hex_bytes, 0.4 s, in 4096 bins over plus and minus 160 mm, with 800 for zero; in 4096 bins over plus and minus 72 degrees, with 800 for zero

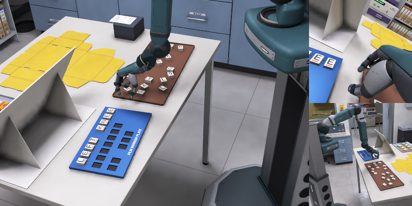R -154 888 1230, -16 96 -23, -87 -2 50, 21, tips 15 22 124, 16 72 125, 7 43 74. Base. Camera 937, -3 61 80, 100 5 0

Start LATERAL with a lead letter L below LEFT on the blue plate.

2B069166071D8FDA3CC758008008008008008007F380080B800800800
